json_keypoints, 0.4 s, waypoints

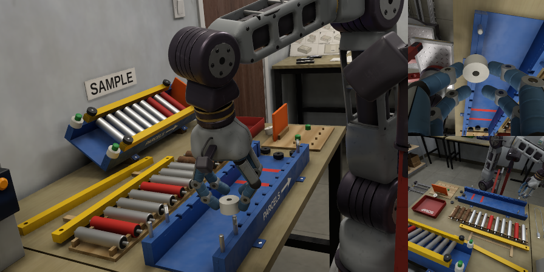R 487 325 126, 3 -25 -97, 99 16 -1, 29, tips 18 -22 147, 18 23 147, -18 16 145, -18 -15 145. Camera 205 887 434, 48 -83 -30, -88 -47 -10
{"arm": {"points": [483.5, 354.2, 242.4, 463.3, 320.7, 126.4, 511.2, 328.6, 125.9], "thumb": [18.3, -21.9, 146.8], "index": [18.4, 22.7, 147.0], "middle": [-18.4, 15.6, 144.9], "ring": [-18.4, -14.9, 145.0]}}

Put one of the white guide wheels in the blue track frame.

{"arm": {"points": [485.1, 391.3, 224.0, 472.2, 359.8, 107.7, 505.4, 365.3, 107.4], "thumb": [18.3, -17.9, 145.8], "index": [18.4, 16.3, 145.0], "middle": [-18.4, 16.1, 145.2], "ring": [-18.4, -15.5, 145.4]}}
